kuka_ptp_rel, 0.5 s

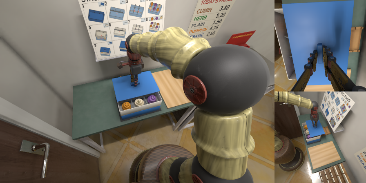R joints -21 1 25 92 0 61 96, 527 190 185, 1 0 -100, 97 25 1, 15. Torso joints 60. Base. Camera 48 191 770, 57 -2 -82, -3 -100 0

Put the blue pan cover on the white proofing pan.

PTP_REL {A1 -0.19, A2 -7.54, A3 2.26, A4 8.23, A5 1.42, A6 -4.99, A7 -1.05}
GRIP(0.0)
